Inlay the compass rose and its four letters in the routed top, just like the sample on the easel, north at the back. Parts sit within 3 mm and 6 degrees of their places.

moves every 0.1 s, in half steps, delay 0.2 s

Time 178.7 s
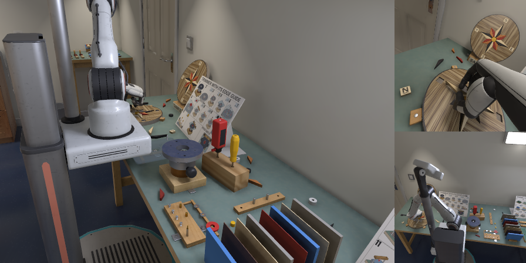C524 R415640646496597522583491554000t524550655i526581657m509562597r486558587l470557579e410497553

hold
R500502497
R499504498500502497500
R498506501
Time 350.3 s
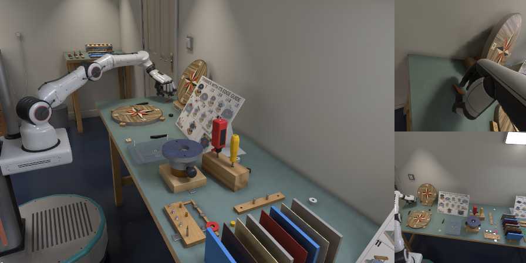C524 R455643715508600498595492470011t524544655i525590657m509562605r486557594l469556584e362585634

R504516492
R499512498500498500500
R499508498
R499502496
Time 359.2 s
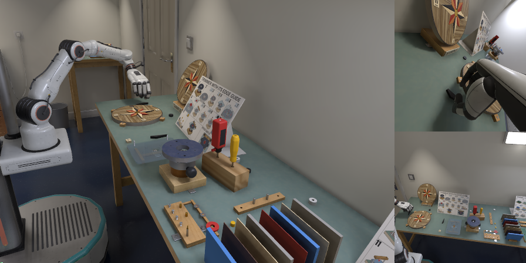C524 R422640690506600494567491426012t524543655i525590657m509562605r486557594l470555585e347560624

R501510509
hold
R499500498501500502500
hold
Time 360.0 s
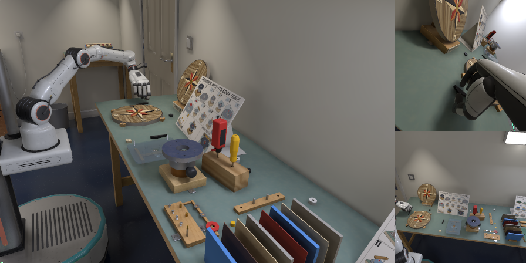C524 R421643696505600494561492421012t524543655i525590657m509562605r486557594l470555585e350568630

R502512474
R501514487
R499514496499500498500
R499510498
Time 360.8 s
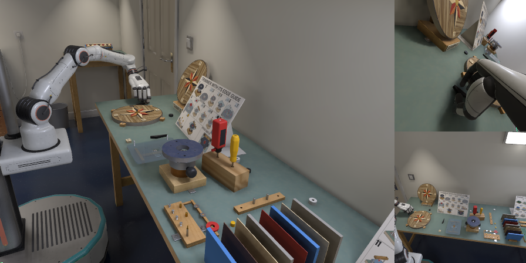C524 R422648691505600493561492421012t524543655i525590657m509562605r486557594l470555585e349565628

hold
Ri500494500
Rt500503500i501494500
Ri501494500
Rt500503499i501494499
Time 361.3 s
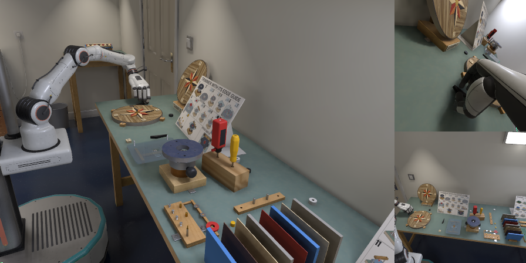C524 R422648691505600493561492421004t524548655i525584657m509562605r486557594l470555585e349565628

Rt500504499i500494499
Rt500501499i500498499r500500499l500500499
Rt501501499m500500497r500500497l500501497
Rm500500496r500500496
Rm500500496r500501496l501501497
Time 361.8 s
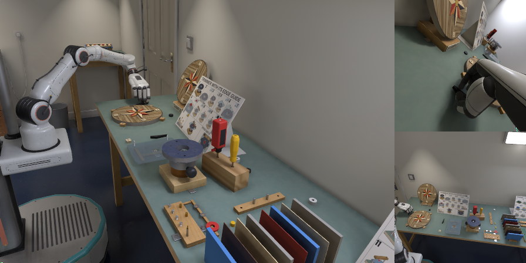C524 R422648691505600493561492421000t524549655i526580658m509562605r486557594l470555585e349565628

hold
hold
R500492497
R499484496
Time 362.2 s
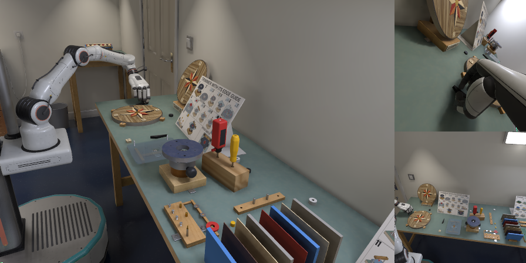C524 R422648691505600493561492421001t524549655i526579657m509562600r486558589l470557581e349565628

R498470490
R495460479
R489460459
R484466438500502500500
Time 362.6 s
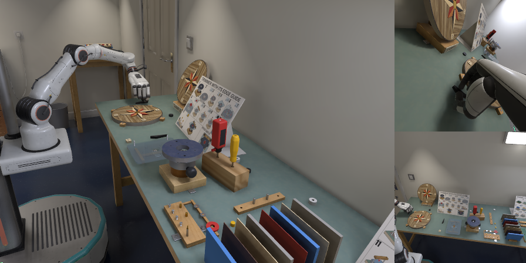C524 R422644690505600494561492422001t525549655i526579657m509562600r486558589l470557581e349564627

R479476417500504500500t500503499i501497499m500500499r500500499l500500499
R474486401500504500500
R472494390498504501500
R471496389498504501500
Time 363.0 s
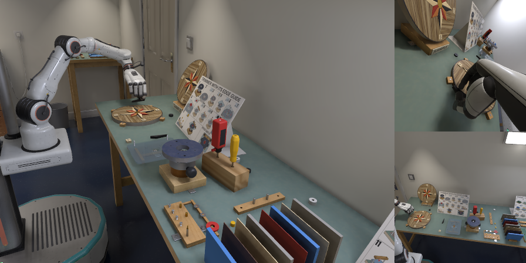C524 R418638676505600494560492421001t525549655i526579657m509562600r486558589l470557580e345552616

R470498387497504500500
R471498393497504500500
R477498404498504501500
R480500419497504502500
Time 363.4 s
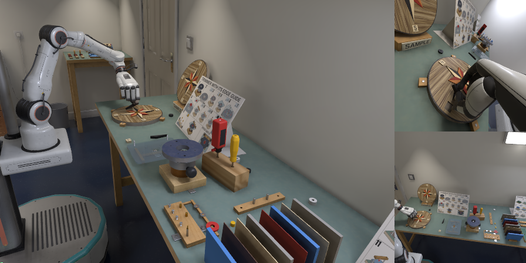C524 R412638652506600494558492419000t524549655i526579657m509562599r486558588l469557580e338539599

R482504437
R487508453497502500500
R494510470
R497510482498502501500
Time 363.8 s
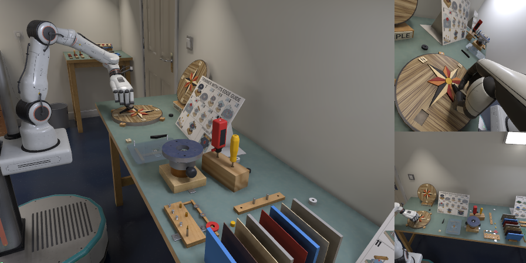C524 R408639636505600494557492418000t524549655i526579657m509562599r486558588l469557580e332534586

hold
R500502497
hold
hold
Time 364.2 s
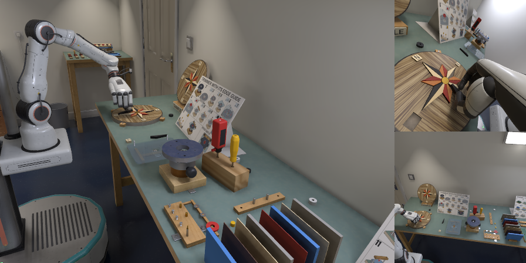C524 R408640633505600493556492418000t524550655i527578657m509562599r486558588l469557580e331533584

R499498498
R496498498495500503500
R495498496489500508500
R494500495487498509500
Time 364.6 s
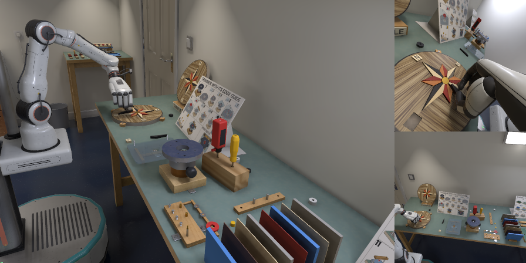C524 R407640633504600493556492418000t524550655i527578657m509562599r486558588l469557580e331533585

R494502495489498508500
R497504495492500506500i500498499
R500506497t500501500
R504504499t500502501i500498501m499500506r500500506l501499505
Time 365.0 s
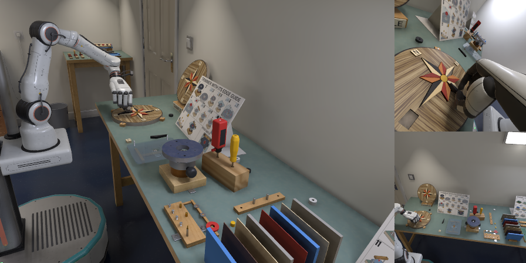C524 R406641632498599484558488419000t525551654i527577656m509562599r486558588l469557580e333535588

Rt500505501i500497501
Rt500505500i500498500r500500504
Rt500505500
R499494498t500500499i500498499
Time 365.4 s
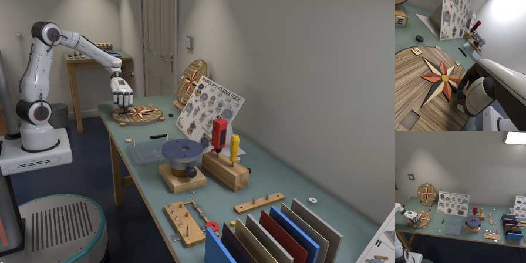C524 R407642632498599483557487419000t525555655i527575657m509562604r486557594l470556585e334535590

R499490498t500501499i500497499m500500498r500500498l500500498
R499478496m500500497r500500496l500500497
R498468494m500500496r500500496l500500497
R490462482r500501497l500501497
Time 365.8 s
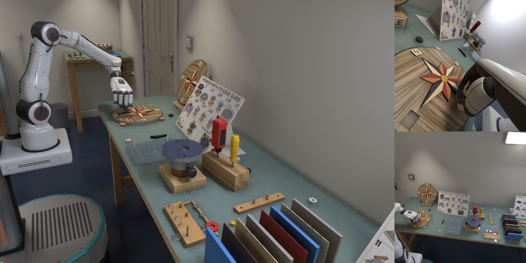C524 R406640632498599483557487419000t525556654i526574657m509562603r486557593l470556584e334535590

R481462469m500500498
R476470463
R478484464i501498499r500500499
R483494473m499500499
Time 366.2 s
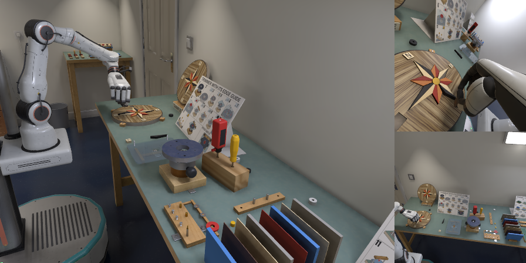C524 R404633628498599484557488419000t525556655i527574657m509562600r486558589l469557580e331533584

R489498484
R493500490
hold
Ri500499499m501500500
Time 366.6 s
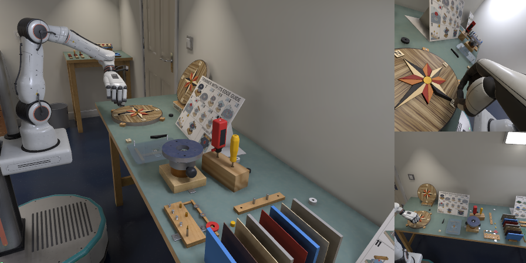C524 R400631623498599484557488419000t525556655i527574657m508562599r486558588l469557580e327531578

hold
hold
R502494499t500499499i500501499m500500501l501500500
R502488499t500492501i499509500m500500503r500500503l501500502
R503482505502500499500t500487501i498516500m500499505l501499504
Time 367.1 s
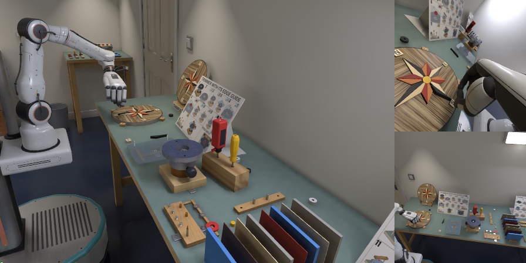C524 R400632623498599483557487419000t525556654i527574657m509562599r486558588l469557580e327531578

R508480514503500498500t500487501i498515500m500500503r500500503
R518488529507498495500t500493500i498509500m500500503r500500503
R525500543508498494500r500499502l500500501
R528516547510498493500
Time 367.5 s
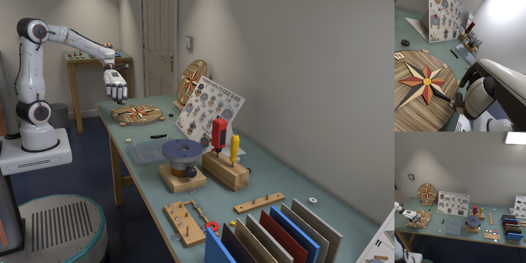C524 R401628625499599484557488419010t525544655i525589657m509561604r486558592l470556583e326531578

R525528543511498495500
R519534533509498496500
R513534522507498495500
R507528510
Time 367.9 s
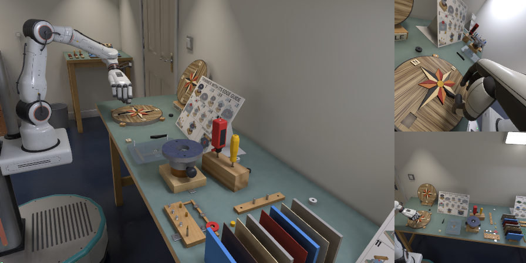C524 R407631635503600490558491419014t524541655i524592657m509561605r486557594l470556584e330533584

R501518502
R499510498
hold
hold
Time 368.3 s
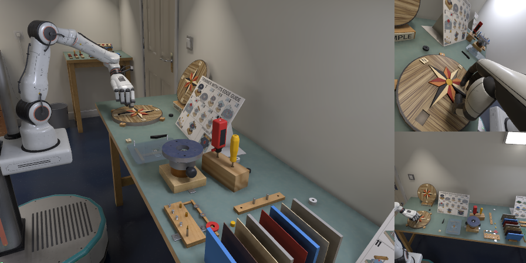C524 R409638638505600493558491419014t524541655i524592657m509561605r486557594l470556584e332534587

hold
R500498497
R500502493
R500504490
R501504487
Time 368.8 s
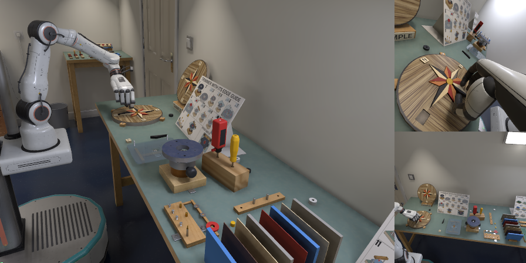C524 R409638638505600493558492419014t524541655i524592657m509561605r486557594l470556584e332534587

R499504488
R499504488
R499504488
R501504487
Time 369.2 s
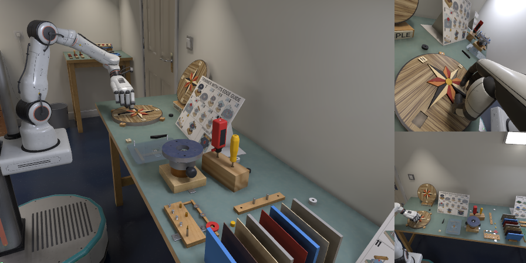C524 R409639636505600493558492419014t524541655i524592657m509561605r486557594l470556584e332534586

R499504488
R500506490
R500508493
R499510496
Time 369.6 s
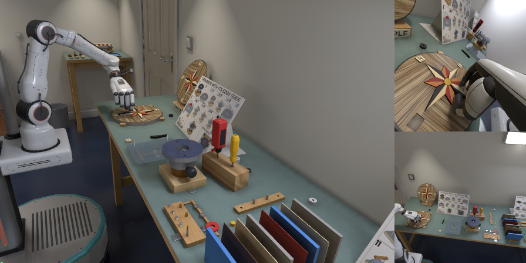C524 R409641634505600493558492419014t524541655i524592657m509561605r486557594l470556584e332534585

R499508498
R500506500
R500506500
R499504498
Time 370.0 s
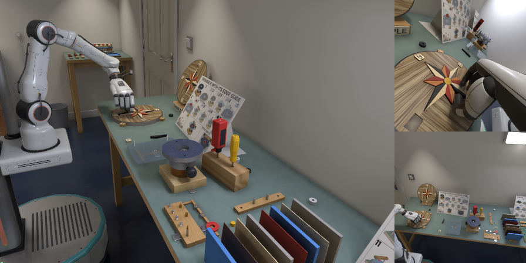C524 R409643633505600493558492419014t524541655i524592657m509561605r486557594l470556584e332534586

hold
hold
Rt500504500i500498500
Rt500507500i501495500
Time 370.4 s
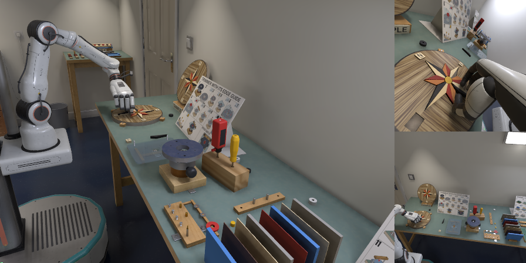C524 R409644634505600493558492419014t524541655i524592657m509561605r486557594l470556584e332534586

Ri501495500
Ri501495500
Ri500495500
Rt500501500i500495500
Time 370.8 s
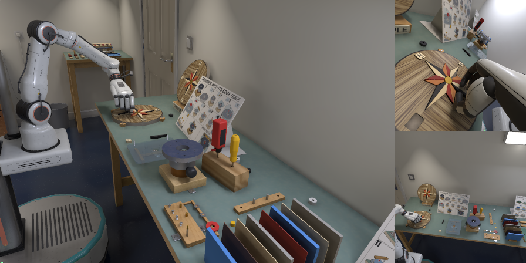C524 R409644634505600493558492419006t525548655i525587657m509561605r486557594l470556584e332534586

Rt500503500i501495500
Rt500504500i501495500
Rt500504500i501495500
Rt500501498i500498498
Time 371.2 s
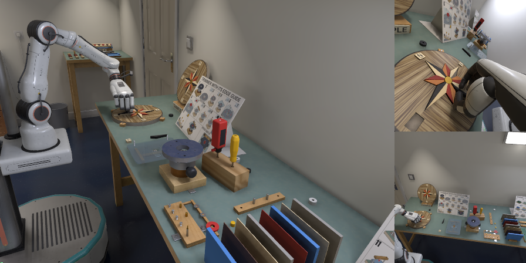C524 R409644634505600493558492419001t525550655i526582657m509561605r486557594l470556584e332534586

Rt500503497i500496496m500500497r500501497l500500498
Rt501506497i501493496m500499495r500500496l501500496
Rt500504499i500496499r500500496l501501496
R500500497m500500495r500500496l501501496
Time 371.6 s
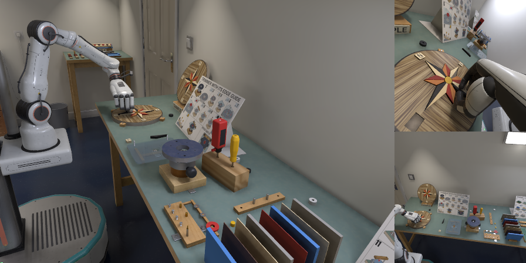C524 R409644634505600493558492419000t525551654i526579655m509561603r486558592l470556583e332534586

Ri500500501m500500496r499500496l500501497
Rt500503499m500500496r499501496l500501497
Rm500501497
R500500497r500502498
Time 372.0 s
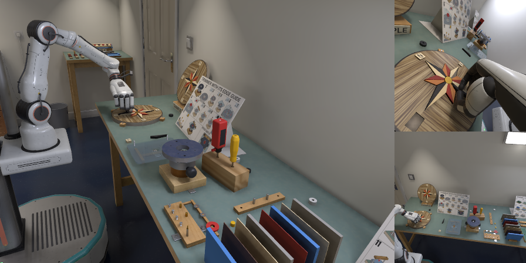C524 R409644634505600493558492419000t524552654i527576655m509561597r486557586l470557578e332534586

R500494497m500501499
R500486497t500504499i500499500
R498474501
R493466507i500498500
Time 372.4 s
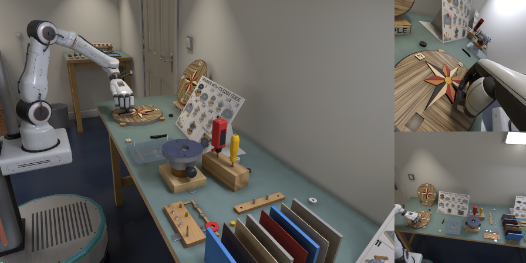C524 R409643634505600493558492419000t524553654i527576655m509562595r486559584l470558577e332534586

R473476528t500502499i500498500m500501499l500500499
R462492539t500501501i500500502m499500511r500498510l501498508
R476500524t500503501i500499501l501498508
R492500506501500502500t500504501i500499501
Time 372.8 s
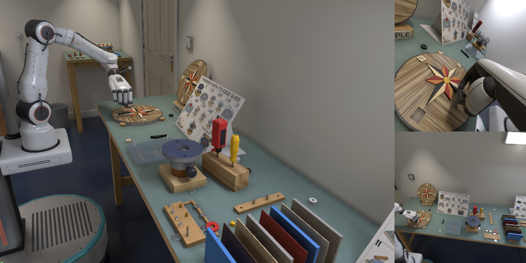C524 R406637638505600493558492419000t524556653i527575656m510563594r486559584l469557577e331533585

Rt500501499i500498499m500500502r500500501
R500498497t500502498i500496498m500500498r500500497l500500498
R499498498500500500500m500500496r500500496l500500496
R499490498t501502499m500500495r500500496
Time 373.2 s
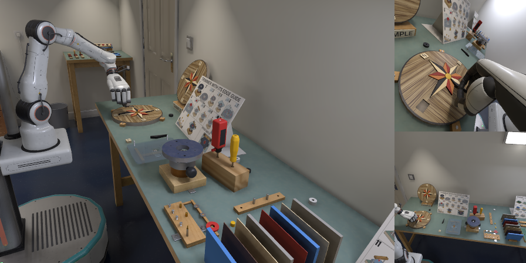C524 R404638640505600494558492419000t524557655i526575657m509562605r486557593l470556584e330534586

R498482497m500500496r500501496l501501497
R492474486m500500496l501501498
R487472475r499501498l500501498
R480478465t500502499
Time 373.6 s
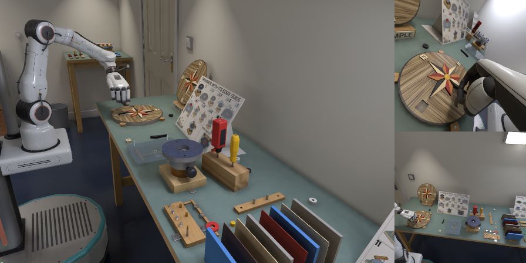C524 R403635640505600493558492419000t524557654i527574656m509562599r486558588l470556580e330533586

R478490462i500498499r500501499
R481496469
R489498481
R496500491
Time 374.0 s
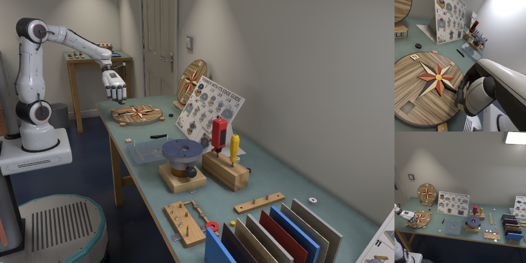C524 R399632633505600494559492419000t524557654i527574656m509562597r486558587l469557578e326531578

Rt500501499i500499499
R499500498
hold
R499496498m499500500
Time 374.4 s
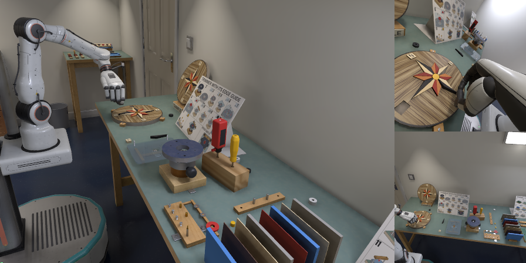C524 R398632631505600494559492419000t524556654i527574656m509562597r486559586l469557578e324531576

R500490497t500497500i500505500m499500502r500500502l501499502
R504484499t500489501i499513501m499499504r500500503l500500502
R515482507t500484503i498518501m500498505r499501505l500500504
R529488517t500488501m500499505r499500503
R544508525t500494499r500500503l500500502
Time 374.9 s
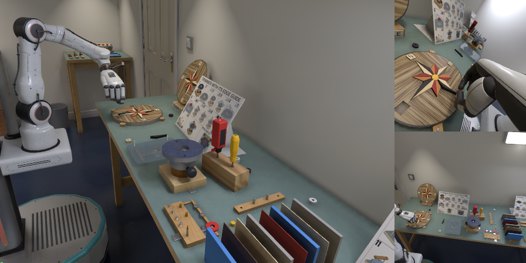C524 R398630631505600493558492419000t524552654i526580656m508561600r486558588l469556580e324531576

R549526529m500501502r500499502l501499502
R538538522t500500499m500502502
R522538511r500499501
R510528503r500499501
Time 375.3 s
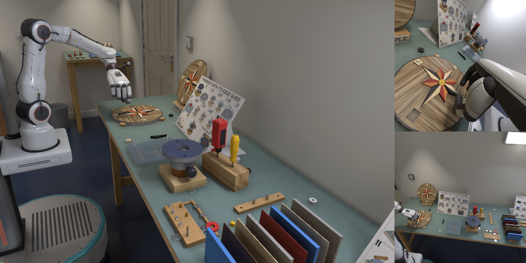C524 R407631636504600493558492419016t524540654i525593657m508560604r486558592l469556583e329533583

R503518500
hold
hold
hold
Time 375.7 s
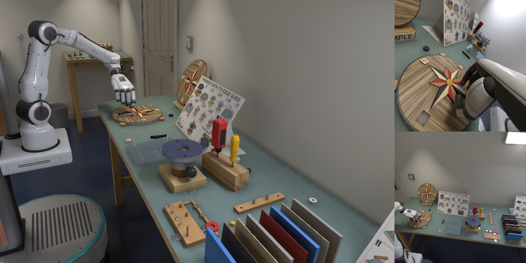C524 R410638638504600493558492419016t524540654i525594657m508562606r486557594l470556584e333534587

hold
R499500496
R500502493
R500504490
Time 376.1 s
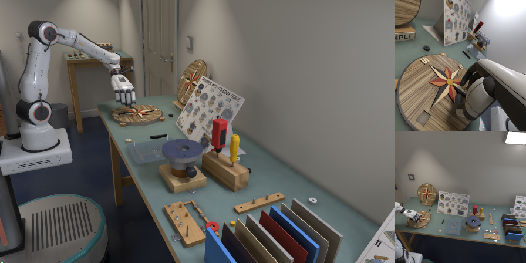C524 R410638638505600493559492419016t524541654i525594657m508562606r486557594l470556584e332534587

R499504488
R499504488
R499504488
R499506488
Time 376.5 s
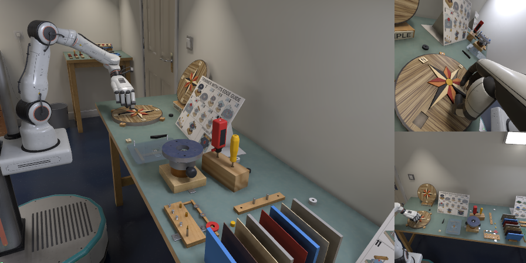C524 R410639637505600493559492419016t524541654i525594657m508562606r486557594l470556584e332534587

R499504488
R499504488502500499500
R499506491
R498508494
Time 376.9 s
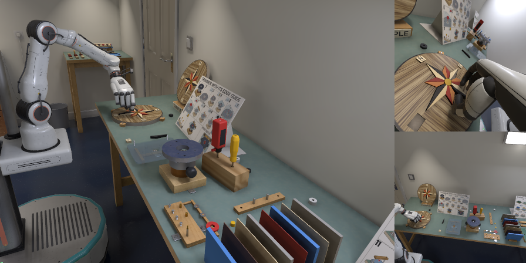C524 R410641634505600494558492419016t524541654i525594657m508562606r486557594l470556584e332534586

R500510497
R500508497
R499508498
R499506498
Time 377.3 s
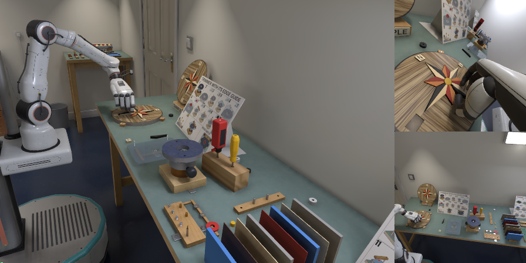C524 R410643634505600494558492419016t524541654i525594657m508562606r486557594l470556584e332534585

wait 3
R499500498
Rt500504500i500495499
hold
Ri500495500
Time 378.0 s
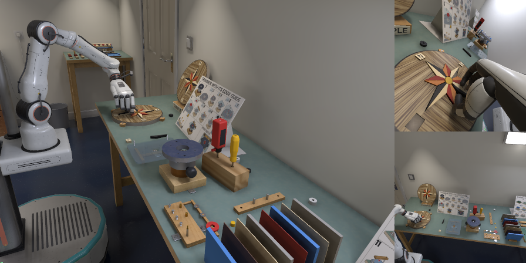C524 R410644634505600494558492419016t524541654i525594657m508562606r486557594l470556584e332534586

Rt500502500i500496500
Ri500496500
Rt500502501i500495500
Rt500503501i501495500
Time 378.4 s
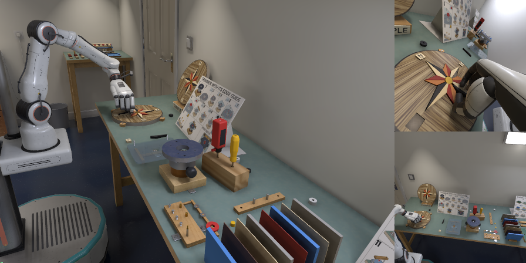C524 R410644634505600494558492419009t524545654i525589657m508562606r486557594l470556584e332534586

Rt500504500i501495500
Rt500504500i501495500
Rt500504500i500495500
Ri500495500
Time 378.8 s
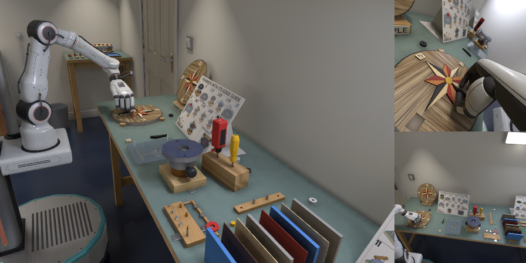C524 R410644634505600494558492419004t524548655i526583657m508562606r486557594l470556584e332534586

Rt500500499i500499499
Rt501503497i501497497m500500497r500500498l500500499
Rt501505497i501494497m500499495r500500496l501500496
Rm500500495r500500496l501501496
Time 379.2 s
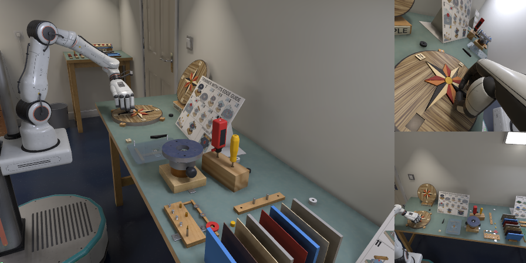C524 R410644634505600494558492419001t524549656i526581658m509562606r486557594l470556584e332534586

Rm500500495r500500496l501501496
Ri501494497m500500496r500500496l501501496
Rm500500496r500501496
Rm500500496r500501496l500501497
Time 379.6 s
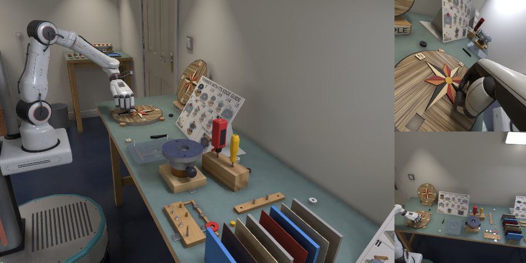C524 R410644634505600494558492419001t524549655i526581657m509562600r486557589l470556580e332534586

R500496497m500500496r500501496l500501497
R500488497m500500496r500501496l500501497
R498476501m500501496r500501497l500501497
R496466505r499501497l500501498
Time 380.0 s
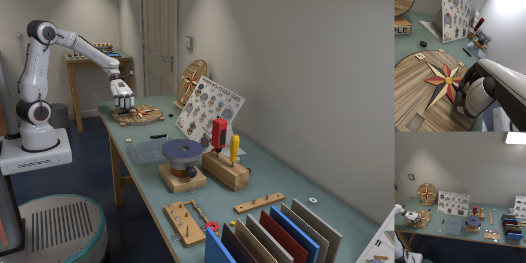C524 R410644634505600494558492419001t524549655i526580657m509562594r486558584l470558575e332534586

R482470520m500502498r499502498
R461486542
R443496565
R430500578
